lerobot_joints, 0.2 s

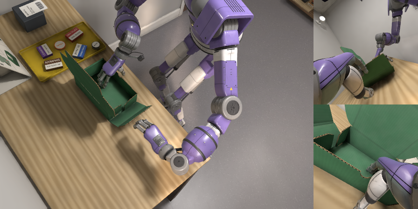R joints 63 17 -63 111 11 -89 55, 450 38 18, -2 0 -100, 97 22 -2, 96, tips 16 -12 123, 21 104 125, 4 106 125, -12 107 122. L joints 44 55 -13 59 138 -91 -101, 447 350 79, 18 -66 -73, -20 70 -69, 45, tips 15 -17 124, 21 -77 125, 4 -77 125, -13 -78 122. Torso joints 406. Base. Camera 758 765 1201, -32 -39 -87, -88 45 13
{"right_j1.pos": 62.7, "right_j2.pos": 17.3, "right_j3.pos": -63.3, "right_j4.pos": 111.4, "right_j5.pos": 10.5, "right_j6.pos": -88.8, "right_j7.pos": 54.7, "right_grip.pos": 100, "right_thumb_x.pos": 15.5, "right_thumb_y.pos": -11.8, "right_thumb_z.pos": 123.1, "right_index_x.pos": 20.6, "right_index_y.pos": 104.5, "right_index_z.pos": 124.6, "right_middle_x.pos": 4.1, "right_middle_y.pos": 106.3, "right_middle_z.pos": 125.1, "right_ring_x.pos": -12.3, "right_ring_y.pos": 106.7, "right_ring_z.pos": 121.9, "left_j1.pos": 44.3, "left_j2.pos": 55.2, "left_j3.pos": -12.8, "left_j4.pos": 59.5, "left_j5.pos": 137.9, "left_j6.pos": -90.9, "left_j7.pos": -101.1, "left_grip.pos": 47, "left_thumb_x.pos": 15.0, "left_thumb_y.pos": -16.9, "left_thumb_z.pos": 124.2, "left_index_x.pos": 21.3, "left_index_y.pos": -76.9, "left_index_z.pos": 125.2, "left_middle_x.pos": 3.9, "left_middle_y.pos": -77.3, "left_middle_z.pos": 125.3, "left_ring_x.pos": -12.5, "left_ring_y.pos": -77.9, "left_ring_z.pos": 121.8, "t1.pos": 406.3, "forward.pos": 0.0, "left.pos": 0.0, "turn_left.pos": 0.0}

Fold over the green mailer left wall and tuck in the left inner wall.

{"right_j1.pos": 62.7, "right_j2.pos": 17.0, "right_j3.pos": -63.1, "right_j4.pos": 109.7, "right_j5.pos": 12.9, "right_j6.pos": -88.7, "right_j7.pos": 53.9, "right_grip.pos": 100, "right_thumb_x.pos": 15.2, "right_thumb_y.pos": -11.6, "right_thumb_z.pos": 123.3, "right_index_x.pos": 20.6, "right_index_y.pos": 106.3, "right_index_z.pos": 124.4, "right_middle_x.pos": 5.8, "right_middle_y.pos": 100.6, "right_middle_z.pos": 127.2, "right_ring_x.pos": -12.2, "right_ring_y.pos": 106.7, "right_ring_z.pos": 121.9, "left_j1.pos": 43.7, "left_j2.pos": 52.3, "left_j3.pos": -13.2, "left_j4.pos": 62.4, "left_j5.pos": 136.4, "left_j6.pos": -87.2, "left_j7.pos": -100.5, "left_grip.pos": 47, "left_thumb_x.pos": 15.1, "left_thumb_y.pos": -17.2, "left_thumb_z.pos": 124.2, "left_index_x.pos": 21.5, "left_index_y.pos": -77.2, "left_index_z.pos": 125.1, "left_middle_x.pos": 3.9, "left_middle_y.pos": -77.8, "left_middle_z.pos": 125.1, "left_ring_x.pos": -12.5, "left_ring_y.pos": -77.7, "left_ring_z.pos": 121.7, "t1.pos": 405.9, "forward.pos": -0.1, "left.pos": 0.1, "turn_left.pos": 0.0}
